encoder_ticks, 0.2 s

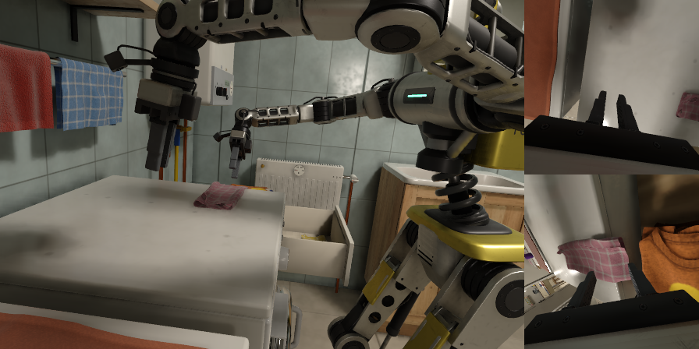R joints 65 65 -73 68 -58 75 4, 492 -361 897, 11 62 -78, -12 -77 -63, 58. L joints 107 22 -111 59 -73 76 22, 611 169 1017, 18 -4 -98, -19 -98 0, 20. Torso joints 407. Base. Camera 488 687 1120, -8 -97 -22, -99 7 8
2789,2784,1223,2826,1384,2904,2088,58,3264,2299,783,2716,1218,2918,2303,20,407,0,0,2048

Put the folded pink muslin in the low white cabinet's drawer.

2745,2763,1248,2746,1470,2932,2006,58,3263,2299,783,2715,1218,2918,2303,20,407,0,0,2048
